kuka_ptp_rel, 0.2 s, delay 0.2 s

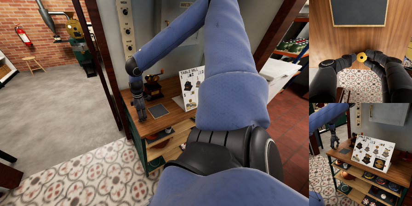R joints -40 130 26 134 -55 7 -1, 540 -366 21, 0 0 -100, -94 35 0, 21, tips 0 -22 175, 15 22 177, -15 20 177. Torso joints 602. Base. Head -46 40. Camera 113 -68 577, 53 -55 -65, -72 -70 0

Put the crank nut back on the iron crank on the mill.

PTP_REL {A1 1.94, A2 -0.17, A3 0.05, A4 0.35, A5 -0.82, A6 1.56, A7 0.08}
GRIP(5.5)
